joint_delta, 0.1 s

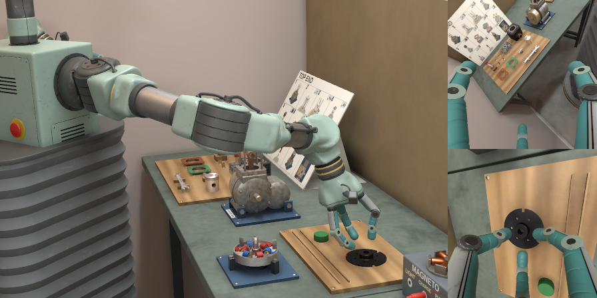R joints 107 105 -123 99 -139 77 54, 282 -701 60, 16 -33 -93, -27 89 -36, 38, tips 0 -27 147, 23 13 147, -23 14 147. L joints 41 55 -4 131 -113 110 -131, 397 212 308, 30 -69 -66, -92 -40 0, 142, tips 0 82 147, 71 -41 147, -71 -41 147. Torso joints 370. Base. Camera -1007 -1310 669, 77 57 -28, 59 -81 -4

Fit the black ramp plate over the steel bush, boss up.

R492396460271770517287504t500499500i502501500m498501500 B500500500
